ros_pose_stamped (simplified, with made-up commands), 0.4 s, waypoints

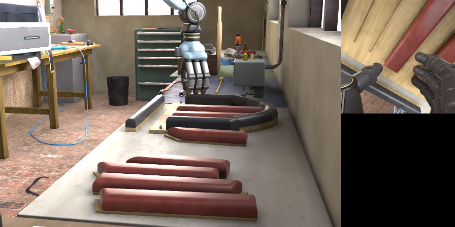R 428 729 124, -2 2 -100, 71 -71 -3, 66, tips 0 -46 176, 30 43 178, 0 43 178, -30 43 178. Camera 1007 -845 394, -38 90 -22, 92 39 0
pose: {position: {x: 0.4276, y: 0.7291, z: 0.1243}, orientation: {x: -0.924, y: -0.382, z: 0.003, w: 0.013}}
gripper: {position: 0.0657}
thumb: {thumb_x: 0.0000, thumb_y: -0.0457, thumb_z: 0.1759}
index: {index_x: 0.0303, index_y: 0.0432, index_z: 0.1780}
middle: {middle_x: 0.0000, middle_y: 0.0433, middle_z: 0.1781}
ring: {ring_x: -0.0303, ring_y: 0.0432, ring_z: 0.1779}

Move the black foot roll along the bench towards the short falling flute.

pose: {position: {x: 0.3529, y: 0.7138, z: 0.1207}, orientation: {x: -0.812, y: -0.578, z: 0.048, w: 0.069}}
gripper: {position: 0.0655}
thumb: {thumb_x: 0.0000, thumb_y: -0.0462, thumb_z: 0.1760}
index: {index_x: 0.0303, index_y: 0.0440, index_z: 0.1787}
middle: {middle_x: 0.0000, middle_y: 0.0438, middle_z: 0.1785}
ring: {ring_x: -0.0303, ring_y: 0.0436, ring_z: 0.1786}
